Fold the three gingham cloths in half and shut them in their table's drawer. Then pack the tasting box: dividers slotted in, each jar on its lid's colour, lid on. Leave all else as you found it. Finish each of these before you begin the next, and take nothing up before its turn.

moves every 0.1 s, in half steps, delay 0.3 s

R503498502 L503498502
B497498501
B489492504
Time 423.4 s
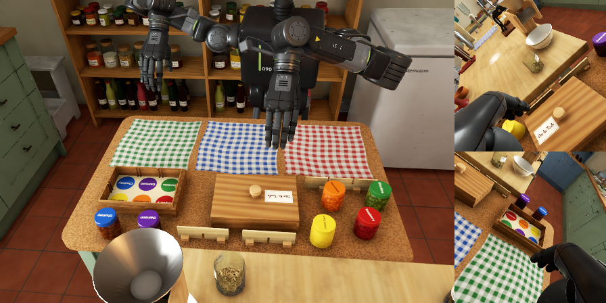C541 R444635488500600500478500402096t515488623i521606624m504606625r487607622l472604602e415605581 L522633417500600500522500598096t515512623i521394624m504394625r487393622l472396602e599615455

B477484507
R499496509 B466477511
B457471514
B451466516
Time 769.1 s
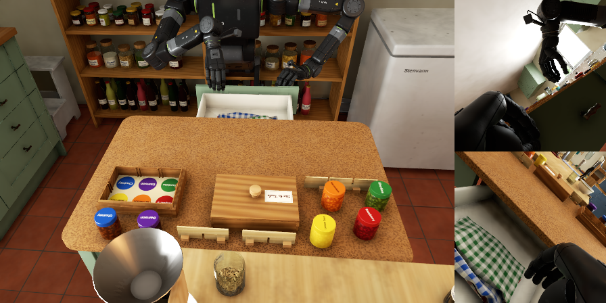C541 R486679550501600493512493401040t515519624i521574625m504575625r487575622l472577609e415669599 L548703576439554442539584537001t516460623i521444625m504442625r488443622l472440609e632641642

Lt500501500i500499500m500499500
L498498499t500507502i500497501m500499501
L496502491499498502500i500498501
L496504481497494501500m500500501
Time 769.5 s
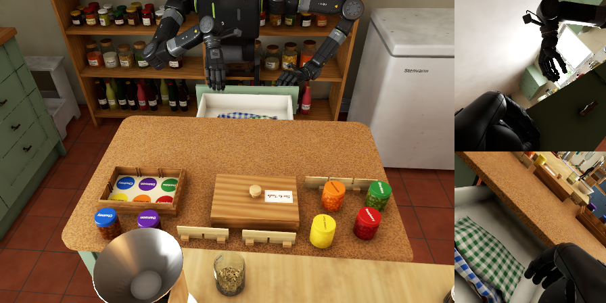C541 R486678550501600493512493401040t515519624i521574625m504575625r487575622l472577609e415669599 L548704576439553441538585537000t515456622i521446624m504444624r488443622l472440609e631643639

L494508468496492502500
L492510457496490502500l499499500
L491512450498490503500l498499500
L490510449499488502500
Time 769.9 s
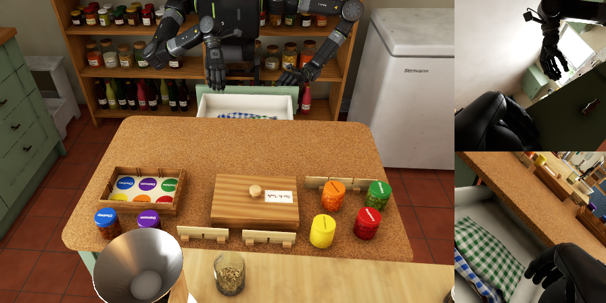C541 R486678550501600493512493401040t515519624i521574625m504575625r487575622l472577609e415669599 L547704574440552440537585537005t515463624i521443625m504443625r488443621l474441609e631644638

L491508447499488502500l498499500
L490506449497488501500r499498501l498499500
L490508449497490501500
L490506449499490502500r499497501l498499501
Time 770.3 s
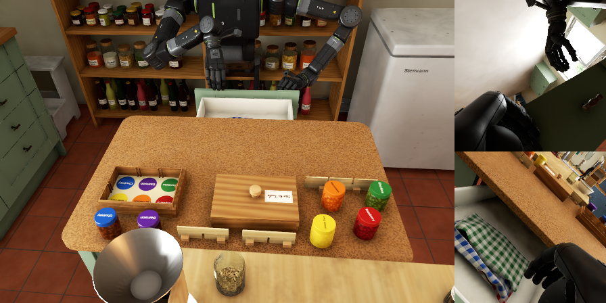C541 R486678550501600493512493401040t515519624i521574625m504575625r487575622l472577609e415669599 L546707565443550435533587538005t515463624i521443625m504443625r488444621l473441609e629648632

L490506449500488500500
L490504449500488500500l500500501
L488502448500488500500r500497501
L490502449500490500500l501501500
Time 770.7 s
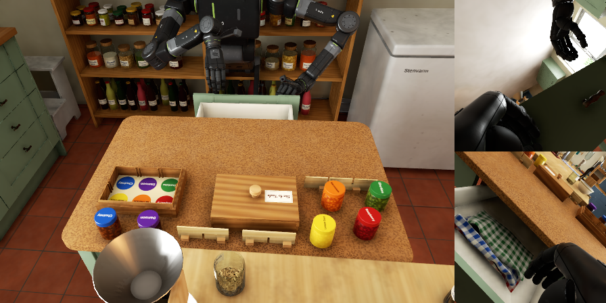C541 R486678550501600493512493401040t515519624i521574625m504575625r487575622l472577609e415669599 L545708555447549430529587539005t515463624i521443625m504443625r487444621l472440609e626653626

L490502449500490500500r500497502
L489502450498490499500
L489500450498490499500l500500499
L489502450500490500500r499497501
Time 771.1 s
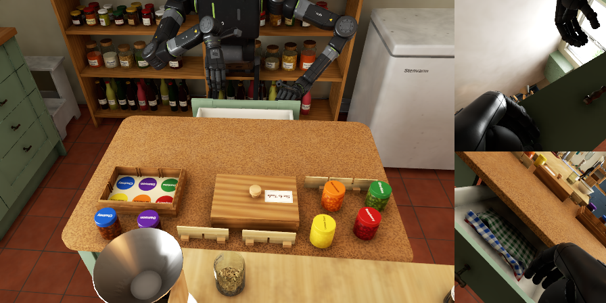C541 R486678550501600493512493401040t515519624i521574625m504575625r487575622l472577609e415669599 L543709545453548426526588541005t515463624i521443625m504443625r488443621l472440610e622656621

L488500448499490502500e475512468
L488502448500488500500
L490500449500490500500
L490500449500490500500
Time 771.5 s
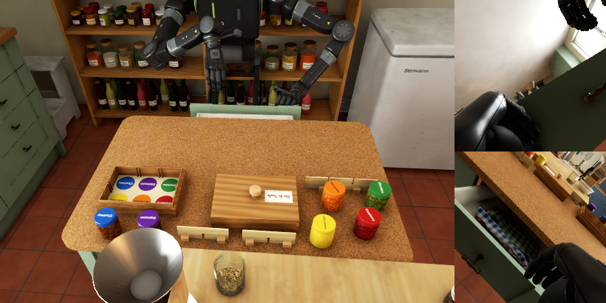C541 R486678550501600493512493401040t515519624i521574625m504575625r487575622l472577609e415669599 L542709535458548423523588542005t515463624i521443625m504443625r488443622l473441609e619659616

L490500449500490500500
L491500447500488500500
L490500449500490500500
L490498449500490500500
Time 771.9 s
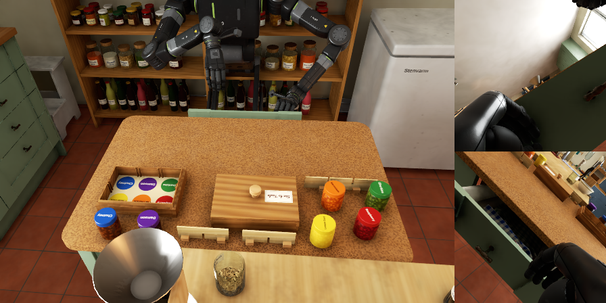C541 R486678550501600493512493401040t515519624i521574625m504575625r487575622l472577609e416669599 L540710525463547420520588543005t515463624i521443625m504443625r487443622l473441609e614662611

L490500449498490499500e469508471
L490498449498490499500r500497501
L490500449500490500500
L490498449500490500500
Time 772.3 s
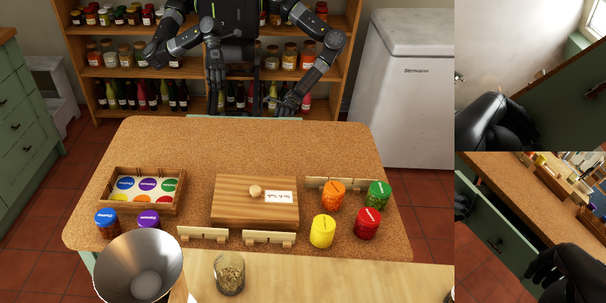C541 R486678550501600493512493401040t515519624i521574625m504575625r487575622l472577609e416669599 L539710516469547418517588544005t515463624i521443625m504443625r487443622l473441609e609665606

L490498449500490500500
L490498451500490500500
L492498460500492500500
L493498470
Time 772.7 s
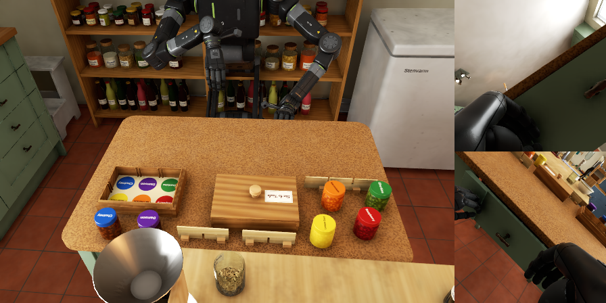C541 R486678550501600493512493401040t515519624i521574625m504575625r487575622l472577609e416669599 L537711506475547415514588545005t515463624i521443625m504443625r487442622l473441609e603667601

L495498485500498500500r500499501
Lr500501500
Lr500502499
Lr500502499
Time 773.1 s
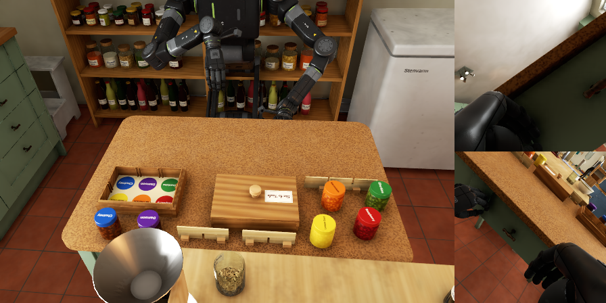C541 R486679549501600493512493401040t515519624i521574625m504575625r487575622l472577609e416669599 L536711498478547414512588545005t515463624i521443625m504443625r487440622l473441609e597669598

hold
L498498499
L498496496
L497496493
L497496493
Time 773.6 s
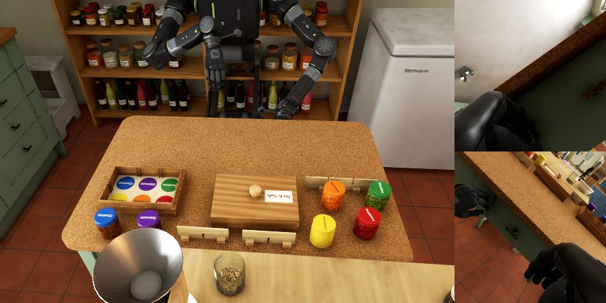C541 R486678550501600493512493401040t515519624i521574625m504575625r487575622l472577609e416669599 L536711498479547414512588546005t515463624i521443625m504443625r487442622l473441609e596669597

L499498494e492496490
L499498494
L499496494
L497496493
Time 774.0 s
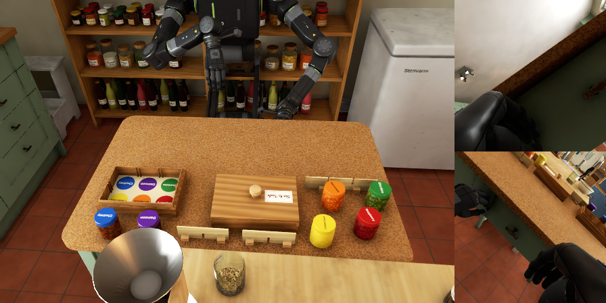C541 R486678550501600493512493401040t515519624i521574625m504575625r487575622l472577609e416669599 L536711497478547414511588546005t515463624i521443625m504443625r487442622l473441609e596669597

L499496494
L499498494
L499496494
L497496493
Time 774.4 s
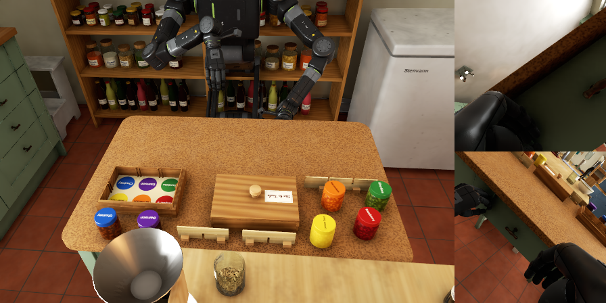C541 R486679550501600493512493401040t515519624i521574625m504575625r487575622l472577609e416669599 L536711495478547414512588546005t515463624i521443625m504443625r487442622l473441609e595669596

L496498491
L497498489
L499498502m499496502
Li500498501
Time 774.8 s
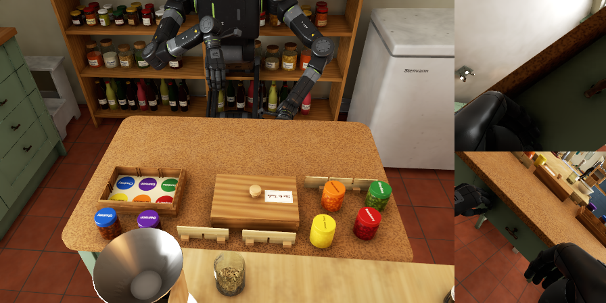C541 R486678550501600493512493401040t515519624i521574625m504575625r487575622l472577609e416669599 L536711494479547414512588545004t515463624i521444625m504445624r487443621l473441609e594669595

Lm499495503r500497501
Lm500495502
hold
Lm500495502
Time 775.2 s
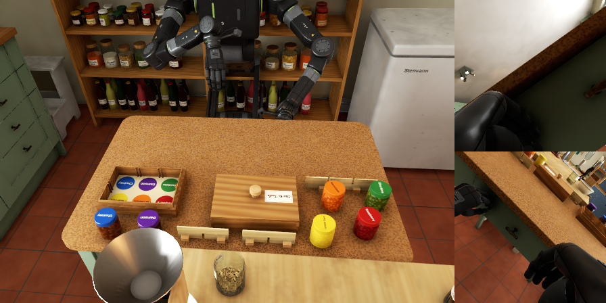C541 R486679549501600493512493401040t515519624i521574625m504575625r487575622l472577609e416669599 L536711494479547414511588545004t515464624i521444625m504445624r487443621l473441609e594669595

R493496503 Lm500494503
R479488508500498500500 L500496504i500499500
R458478514 L501494510t500501500i500498500m500492503r500497501l500498500
R434468522498496499500 L503492518503502499500r500498500
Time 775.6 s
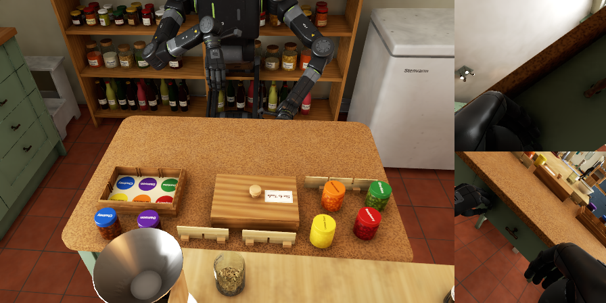C541 R486678550501600493512493401040t515519624i521574625m504575625r487575622l472577609e416669599 L536711494479547414511588546005t515464624i521443626m504444625r488442621l473441609e594669595

R416462528498494499500 L506492525t500502500i500498500m500493501l500498500
R409460533498492499500 L506494528504502498500m500499499
R409458535 L505494526503502499500t500502500i500498500m500502498r500499500l500498500
R411460536499494502500 L505494522503502499500
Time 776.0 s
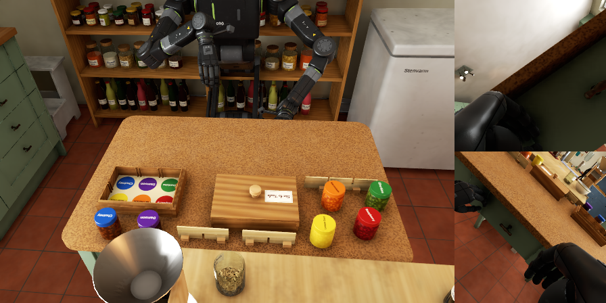C541 R477674552501600492513492401040t515519624i521574625m504575625r487575622l472577609e410668601 L537710496478548415512588546010t515464624i521441626m504437627r488440622l473439609e596669596

R411460536499494502500t500497500i500502500m500502500r500503500l501502500 L505494522503502499500t500503500i500498500m500501499r500498500l500498500
R410462538500494500500 L505492522503502499500
R409462540498494499500t500496500i500504500m500504500r500504500l500503500e424478561 L505492522503502499500t500503500i500497500m500498500r500497500l500497500
R411464541498494499500l500503500e427476568 L506492520i500498500
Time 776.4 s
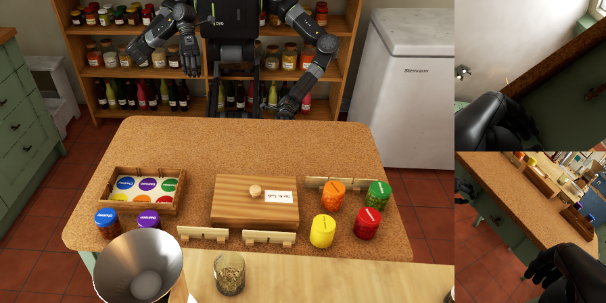C541 R460667558502600491518491402040t515519624i521574625m504575625r487575622l472577609e396666608 L538710501478550416513587548012t515466624i521439626m504438626r488439622l473437609e600667599

R411464544497494501500t500497500i500503500m500503500r500503500l500503500 L504494519503502499500t500503500i500497500m500497500r500497500l500497500
R414464548497494501500t500497500i500503500m500503500r500503500l500503500 L504492517t500502500
R413464549497494501500t500497500i500503500m500503500r500503500l500503500 L506494518503502499500t500503500i500498500m500498500r500498500l500498500
R413466552497494498500t500496500i500504500m500503500r500503500l500503500 L504492517
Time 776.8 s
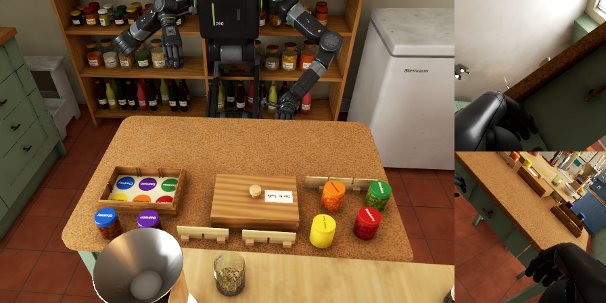C541 R443660565503599490522490403048t515515624i521578625m504579625r487579622l472581609e382663620 L539709505477551417514586549018t515470624i521437626m504437625r488436622l473434609e603666601

R420468549497494498500m500503500r500503500 L505492515i500498500m500498500r500498500l500498500
R434472541t500497500i500503500r500503500l500502500 L503494511501500498500
R453480530 L502496508
R476488516500498500500i500501500m500501500
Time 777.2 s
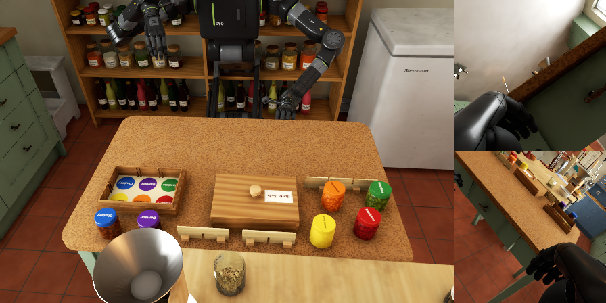C541 R427654574504599487525487404056t514511624i521582625m504582625r487583622l472585609e369658636 L540708508476552418514585550023t515473624i521435626m504434625r488434622l473432609e606664603

hold
hold
hold
hold
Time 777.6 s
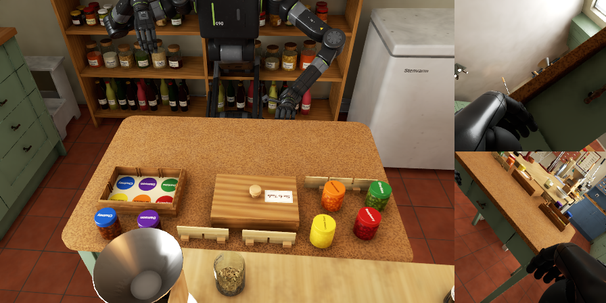C541 R419651579504599487527486405060t514509624i521584625m504584625r487585622l472587609e364654649 L540708509477553418515585551024t515473624i521433626m504433625r488433622l473431609e607664604

L501496503
hold
R502500504
hold
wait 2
